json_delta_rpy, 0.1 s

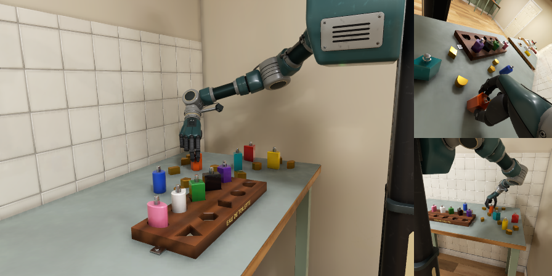R 548 -170 51, 1 0 -100, -45 89 0, 34, tips 15 22 124, 24 71 125, 6 71 125, -10 40 66, -21 39 59. Base. Camera -19 734 316, 49 -85 -18, -87 -49 -3

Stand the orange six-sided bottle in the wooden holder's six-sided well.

{"arm": {"grip": 0.18, "thumb": {"thumb_x": -0.1, "thumb_y": -8.4, "thumb_z": 0.1}, "middle": {"middle_x": 0.0, "middle_y": 1.7, "middle_z": 0.1}}}
